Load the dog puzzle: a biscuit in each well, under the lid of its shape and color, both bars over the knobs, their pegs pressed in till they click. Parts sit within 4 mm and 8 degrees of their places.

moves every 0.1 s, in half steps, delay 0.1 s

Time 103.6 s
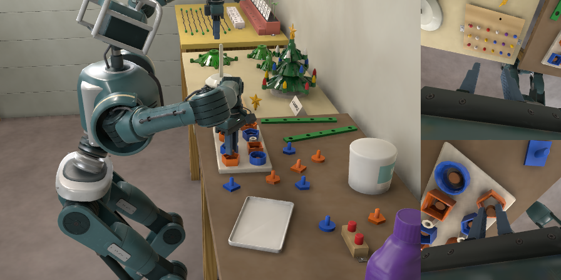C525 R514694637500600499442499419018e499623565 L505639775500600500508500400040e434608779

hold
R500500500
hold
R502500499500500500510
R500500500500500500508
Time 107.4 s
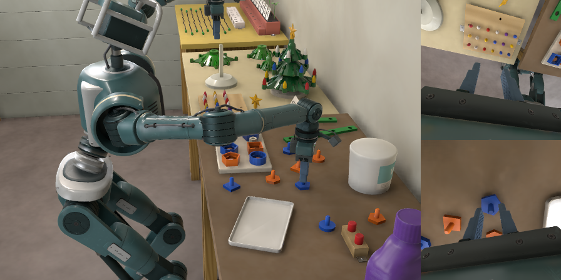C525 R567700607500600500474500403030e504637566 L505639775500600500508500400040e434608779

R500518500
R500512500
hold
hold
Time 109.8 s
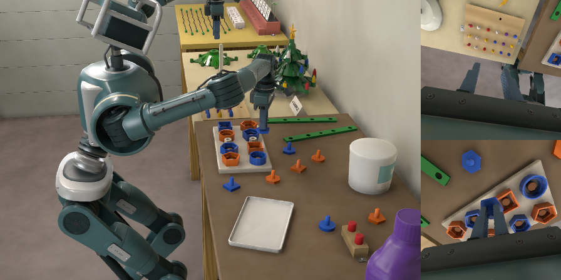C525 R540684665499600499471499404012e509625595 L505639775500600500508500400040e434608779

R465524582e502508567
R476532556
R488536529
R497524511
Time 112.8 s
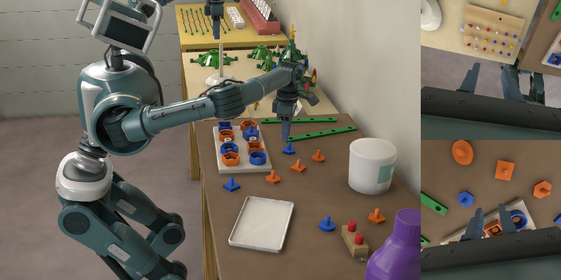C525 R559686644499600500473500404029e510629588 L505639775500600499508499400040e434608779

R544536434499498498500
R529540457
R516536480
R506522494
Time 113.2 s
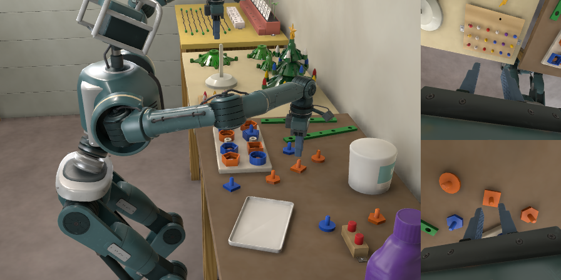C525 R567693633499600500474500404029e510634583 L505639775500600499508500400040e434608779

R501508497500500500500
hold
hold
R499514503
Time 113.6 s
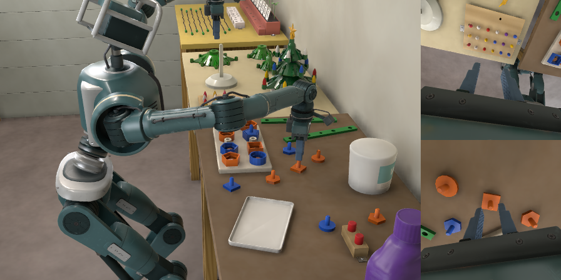C525 R567695632499600500474500404029e511636583 L505639775500600500508500400040e434608779

R499528503
R498532501500498500500
R500526500
R500522500e501504502
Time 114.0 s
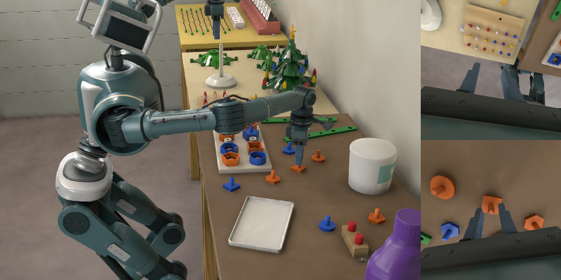C525 R567700632500600500474500403029e511638583 L505639775500600500508500400040e434608779

R500520500
hold
R500504500
hold
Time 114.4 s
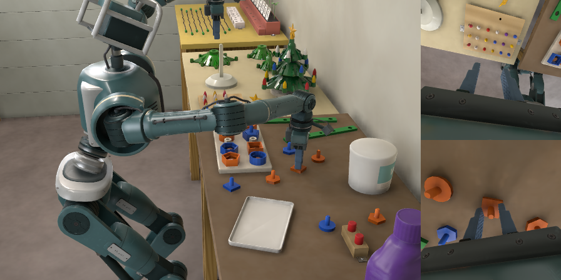C525 R567703632500600500475500403029e511639583 L505639775500600499508499400040e434608779

R500500500500500500482
hold
hold
hold
hold
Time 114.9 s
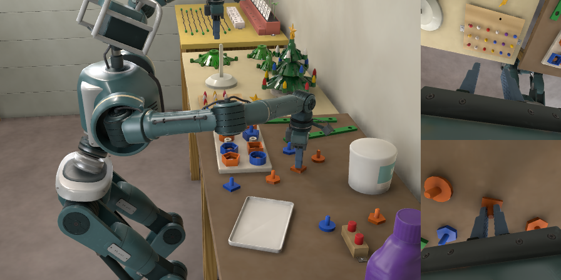C525 R567703633500600500475500403012e511639583 L505639775500600500508500400040e434608779

hold
R496490502500498500497
R489470508500494500497
R478454518500484500497
R463450529500474500497
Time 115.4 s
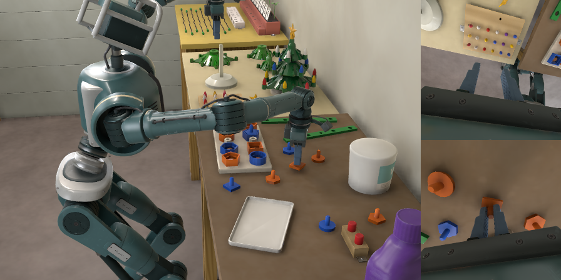C525 R566699634500600500478500403012e511637583 L505639775500600500508500400040e434608779

R451456535500466500500
R446460538500462500500
R445466541500462500500
R444472544501462502500
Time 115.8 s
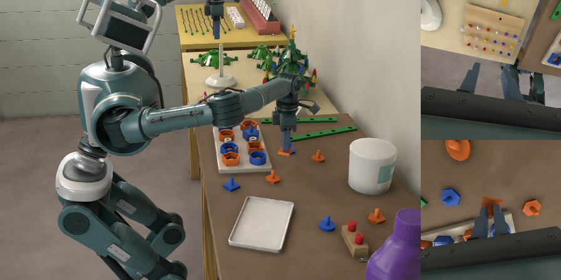C525 R556690641500600500502500400012e509632581 L505639775500600499508500400040e434608779

R442478544501462502500
R439482544500462500500
R439490544500464500500e498482513
R441502543498464501500
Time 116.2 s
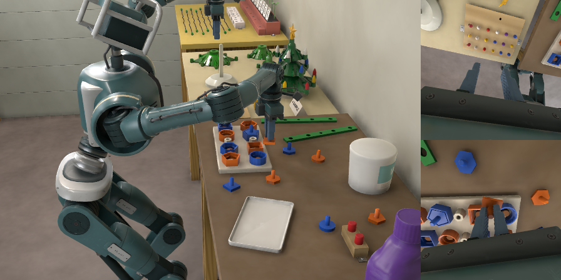C525 R543686649500600500529500404012e508629582 L505639775500600499508500400040e434608779

R453516534498470501500
R469530523501482502500
R486530512
R496518502500498500500
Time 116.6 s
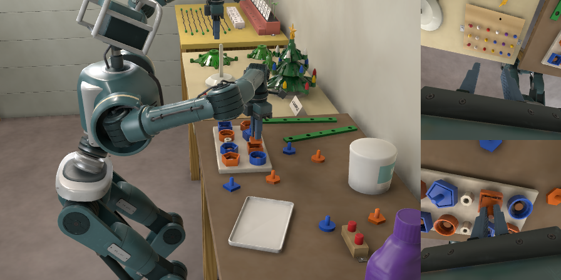C525 R535690656499600500545500411012e509628585 L505639775500600500508500400040e434608779

hold
R500500500
hold
R500504500
R500512500
R500518500
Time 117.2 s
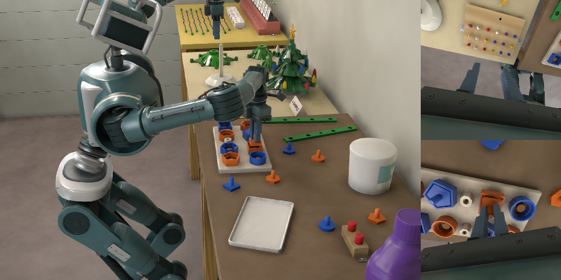C525 R534691656500600499546500411012e509629585 L505639775500600499508500400040e434608779

R500520500
R500516500501500502513
hold
hold
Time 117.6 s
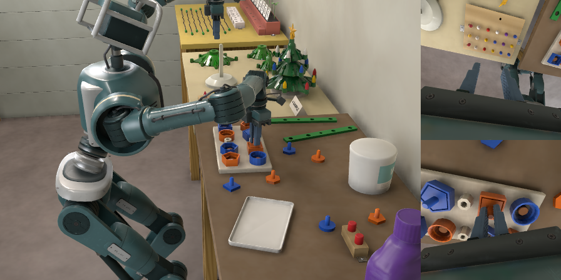C525 R534695656499600499546500411013e510631585 L505639775500600499508499400040e434608779

hold
hold
hold
R500488500
R500468500
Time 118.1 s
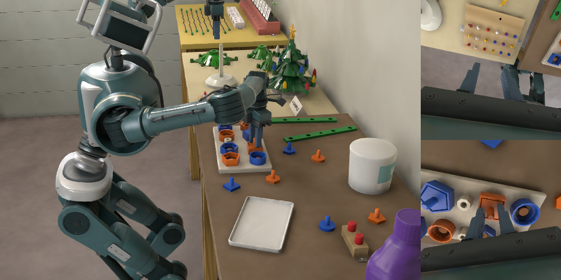C525 R534695656499600500546500411025e510632585 L505639775500600499508500400040e434608779

R494454485499502498504
R482452458
R469460428500502500500
R459474411e458486409
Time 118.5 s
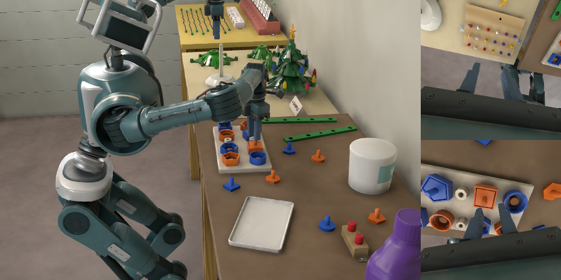C525 R532686650500600499545500411029e508628581 L505639775500600499508499400040e434608779

R456490401e450494402
R454500397500502500500
R453508396
R453514396498502501500
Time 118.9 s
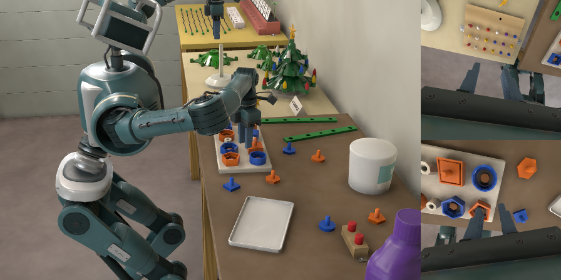C525 R523684630500600500544500410029e498627561 L505639775500600499508499400040e434608779

R457524403498502501500
R461532410e432532428
R470540430498502501500
R483540459
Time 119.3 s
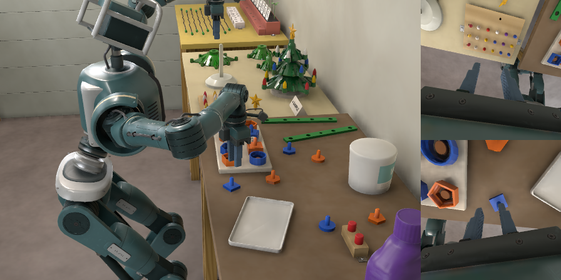C525 R515689610500600500543500410029e484634543 L505639775500600499508499400040e434608779

R493534483
R497516495
hold
hold
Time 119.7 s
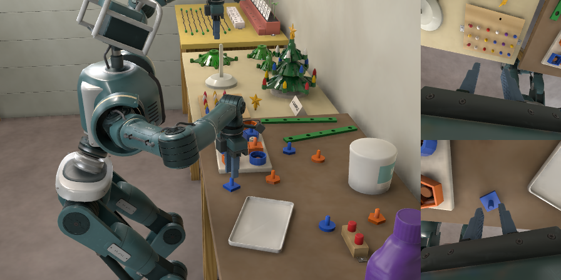C525 R513695606500600499542499409029e480637539 L505639775500600499508499400040e434608779

hold
R502514499
R502528499501500502500
R502534499
R500528500
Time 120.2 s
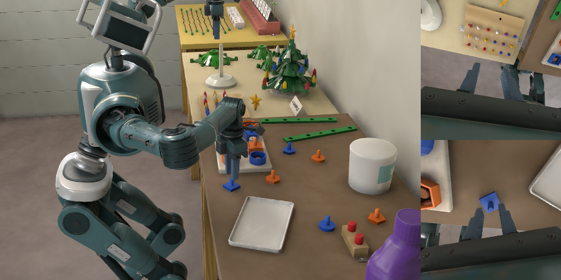C525 R514698606499600499542500409029e480639539 L505639775500600500508500400040e434608779

R500524500
R500518500
R500510500
hold
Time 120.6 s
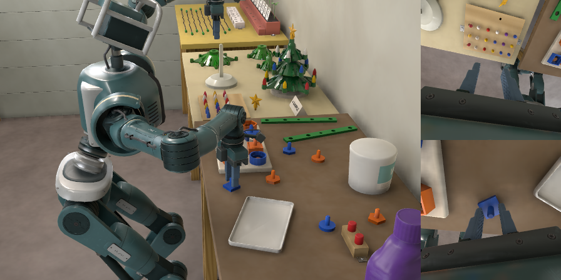C525 R514703606499600500542500409029e481640539 L505639775500600500508500400040e434608779

hold
R500500500500500500482
hold
hold
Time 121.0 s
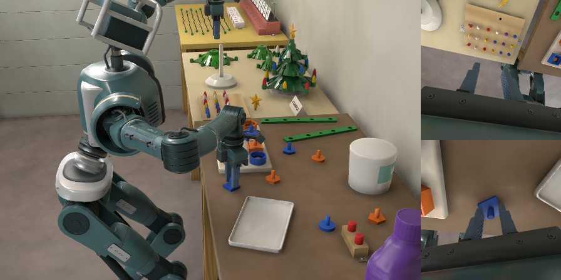C525 R514703606499600500542500409024e481641539 L505639775500600500508500400040e434608779

hold
R501496502500502500497
R500478509
R501456522500504500497
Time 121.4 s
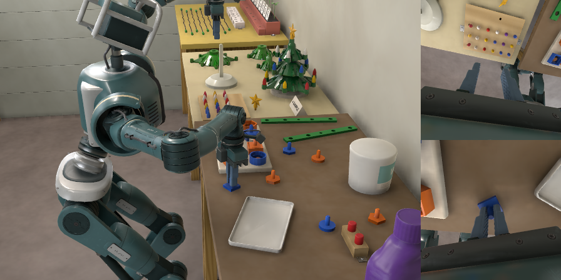C525 R514703606499600500541500409012e481641539 L505639775500600500508500400040e434608779

R500440547500510500500e529458532
R499438575500518500500
R498444594500520500500
R498454603500520500500
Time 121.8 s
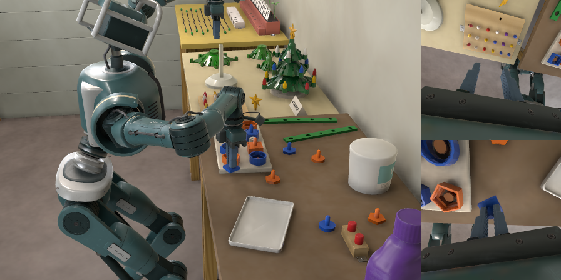C525 R513691618499600499533500406012e487633545 L505639775500600500508500400040e434608778

R498462607500520500500e556454588
R498468610502520499500e549456596
R498476610502520499500e544462599
R498480610502520499500e538470602
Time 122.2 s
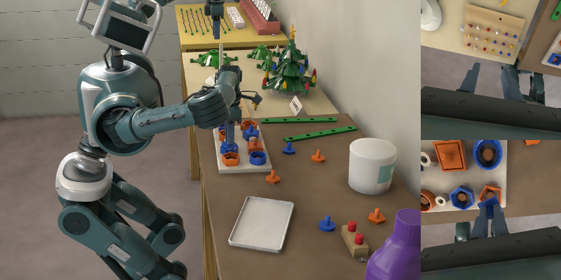C525 R513683640499600499519499402012e498624564 L505639775500600500508500400040e434608779

R498486610500520500500e531476606
R498490612500520500500e524482609
R499494614502520499500e517486609
R498500612502520499500e513492609
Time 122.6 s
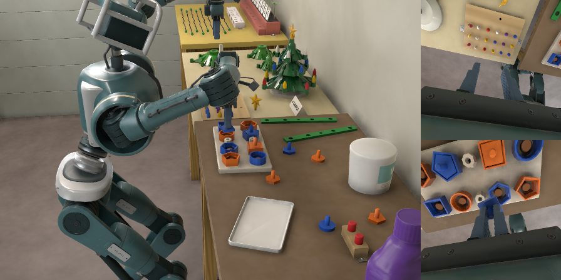C525 R512680663499600499505499400012e505618586 L505639775500600500508500400040e434608779

R498508612502520499500e506500610
R499516609500520500500e501508608
R499528600500520500500
R499536587502516499500
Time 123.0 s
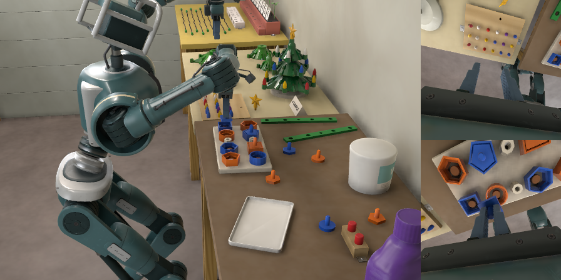C525 R511682686499600499490499400012e506618609 L505639775500600500508500400040e434608779

R502542558502510499500
R502540529502506499500
R500528509
hold
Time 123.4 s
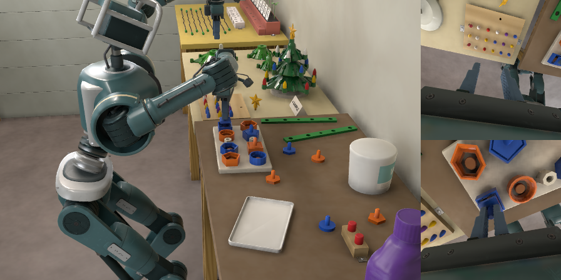C525 R511691697499600499483499401012e506623623 L505639775500600500508500400040e434608779

hold
hold
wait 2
R502508499
R502518499
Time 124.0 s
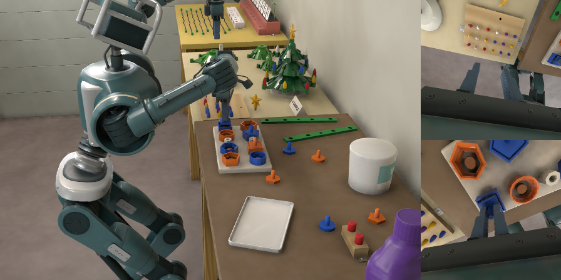C525 R511691697500600500483500401012e506624623 L505639775500600500508500400040e434608779

R501522497
R500520500498500501513
R500514500
hold
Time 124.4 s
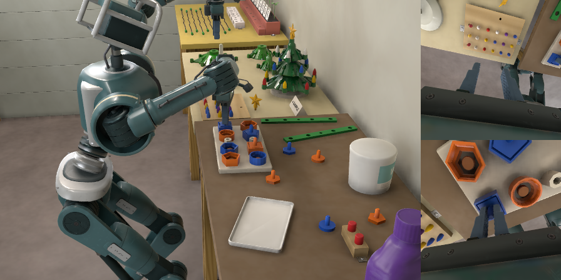C525 R511695697499600499483499401016e507625623 L505639775500600500508500400040e434608779

hold
hold
hold
R500496500
R500478500
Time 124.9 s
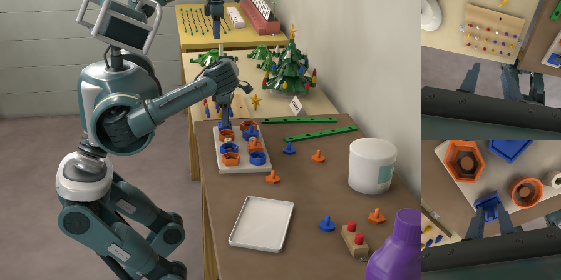C525 R511696697499600499483499401025e507626623 L505639775500600499508499400040e434608779

R504460495500500500504
R518448479
R534446457
R550458437500498500500e504480439
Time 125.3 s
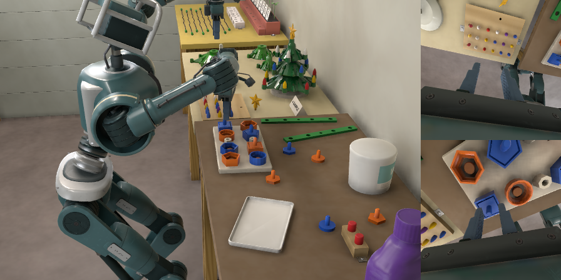C525 R513687694499600499483499401029e506623621 L505639775500600499508499400040e434608779

R562474424e505488429
R568490416500498500500e508500426
R569498413500496500500e509510427
R569508413500496500500e506514431
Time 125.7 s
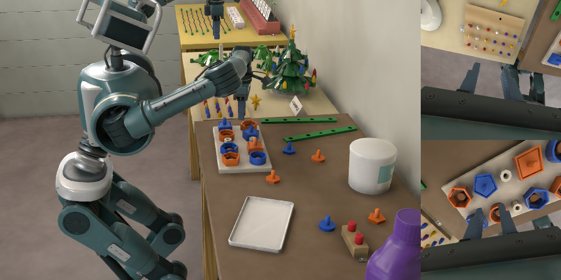C525 R526682678499600500485499401029e508621607 L505639775500600499508499400040e434608779

R569512413
R568516416500498500500
R568518416500496500500
R568522414
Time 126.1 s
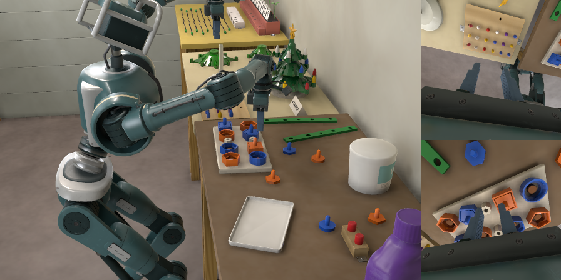C525 R541685661499600500487500401029e509624594 L505639775500600499508499400040e434608779

R568522414499498498500
R567524417499498498500
R567524417500496500500
R567526417e498518476
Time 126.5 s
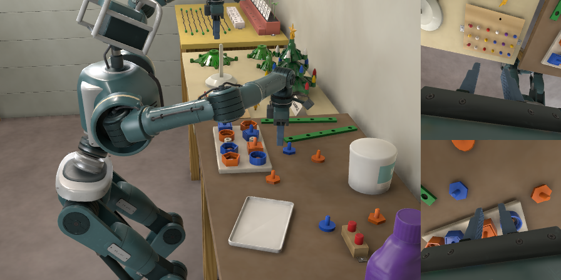C525 R555690643499600500489500401029e509630584 L505639775500600499508499400040e434608779

R564524420500498500500
R552518436499498498500
R538514452
R520506474
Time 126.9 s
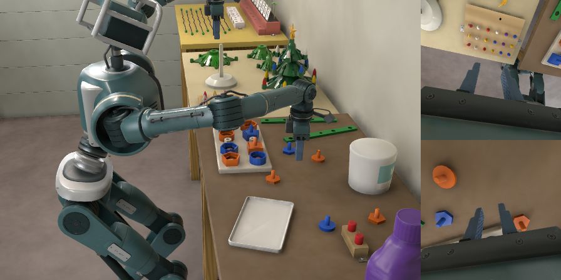C525 R567694629499600500491500400029e509634580 L505639775500600500508500400040e434608779

hold
hold
hold
hold
hold
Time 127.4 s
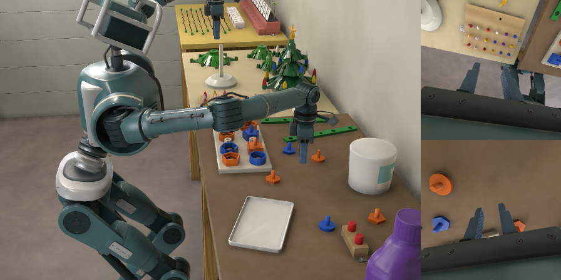C525 R569695626500600500491500400029e510635580 L505639775500600499508499400040e434608779

B501497505
B502490514
B503483524
B504477533
B506472541
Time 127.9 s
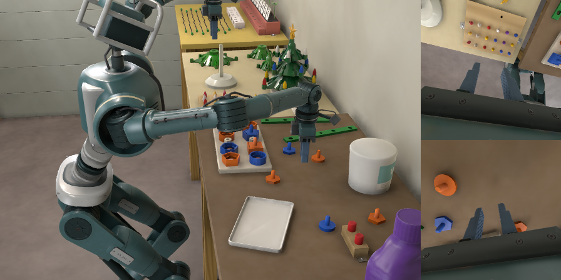C525 R571694629500600500495500400029e513635580 L502639775500600499512499401040e431608776

B507468547
B507465550
B507464552
B508465551
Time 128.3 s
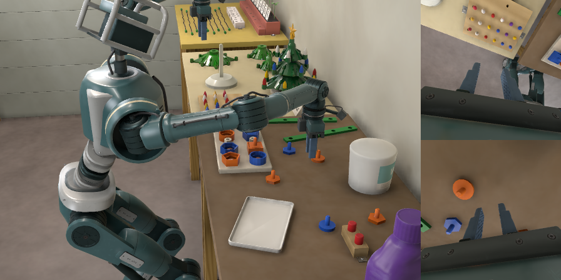C525 R577694636499600500507500400029e526635580 L490639772500600499524499403040e419608764

B507467548
B506470543
R500500500 B505475537
B504481528
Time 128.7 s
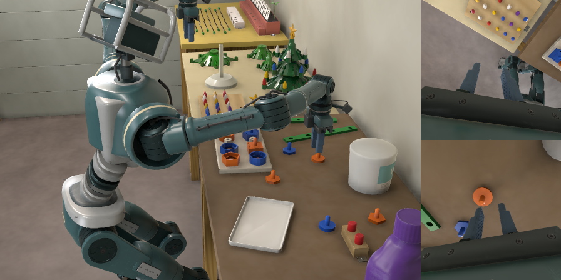C525 R583695644499600500521500402029e541635582 L478639767500600500538499407040e409608749

B503488518
B501495508
hold
hold
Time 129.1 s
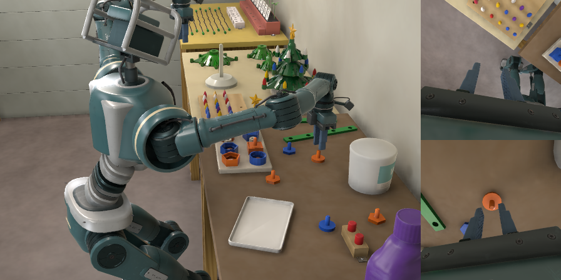C525 R585695648499600500527500404029e547635584 L473639765500600500543500410040e405608743

hold
hold
hold
R501514497
R502528495
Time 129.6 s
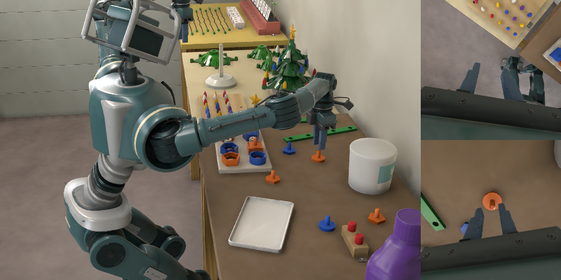C525 R585695648500600500527500404029e546635584 L473639765500600500543500410040e405608743

R500536496
R499530498
R498526501
R500518500
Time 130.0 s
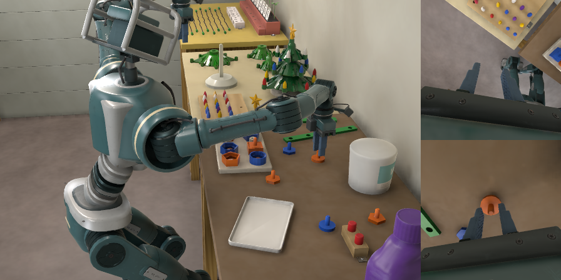C525 R585701648499600500527500404029e547638583 L473639765500600500543500410040e405608743

R500510500
R500504500
hold
R500500500500500500482
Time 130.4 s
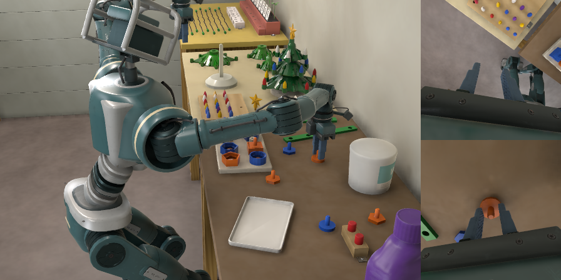C525 R585703648500600500527500404029e547639583 L473639765500600500543500410040e405608743

R500500500
hold
hold
hold
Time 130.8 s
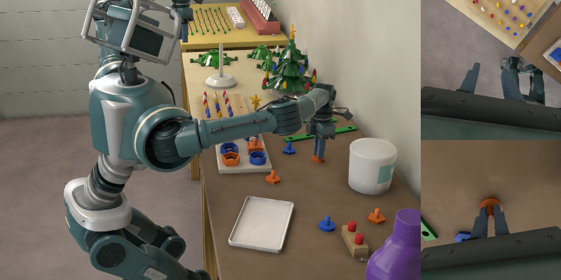C525 R585703648500600500527500404012e547639583 L473639765500600500543500410040e405608743

hold
R495488503500500500497
R485468506500500500497
R466450516500500500497
R440444528500500500497
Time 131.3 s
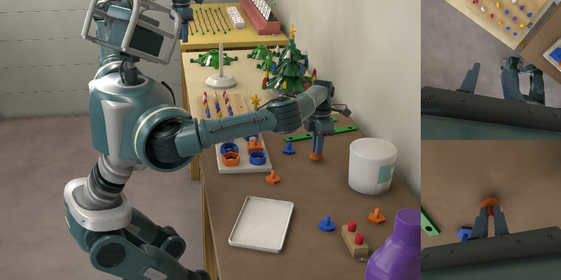C525 R583699649500600500527500404012e547637583 L473639765500600500543500410040e405608743

R416446538
R406452541
R403462543e487462518
R402468546
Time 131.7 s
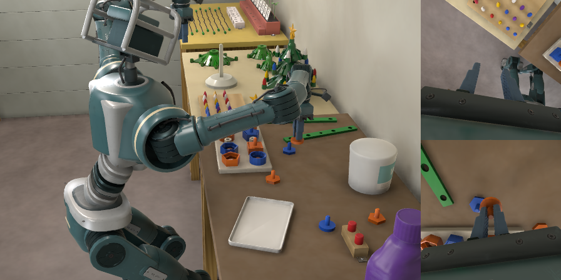C525 R566689656500600500527500404012e545630583 L473639765500600500543500410040e405608743

R400474546
R399476545
R399482545
R397488546
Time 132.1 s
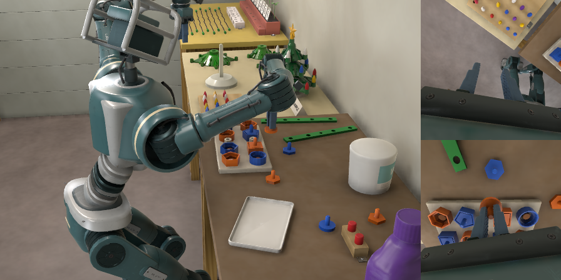C525 R545683665500600500527500404012e542624589 L473639765500600500543500410040e405608743

R397494546e480478552
R397502546e476478556
R404512545
R412526540
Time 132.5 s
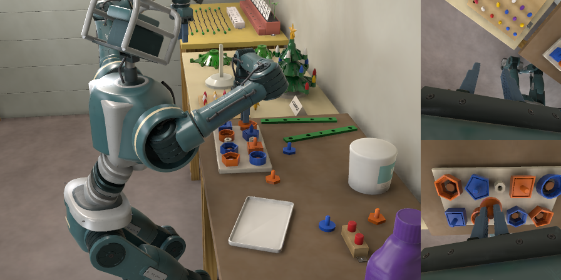C525 R524683674500600499527499404012e538619599 L473639765500600500543500410040e405608743

R433536531
R459542517
R483534507
hold
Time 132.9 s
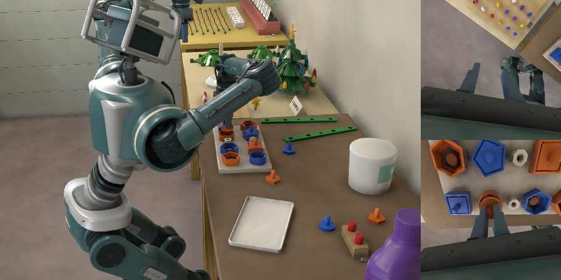C525 R512690679500600499527499404012e535621609 L473639765500600500543500410040e405608743

hold
hold
R500508500
R501516502
R500520500498500501500
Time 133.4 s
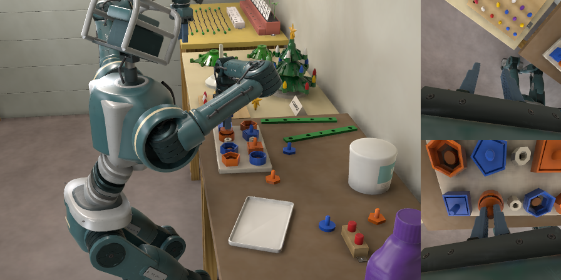C525 R512692679500600500527500404012e535622609 L473639765500600500543500410040e405608743

R500518500498502501513
R500512500
hold
hold
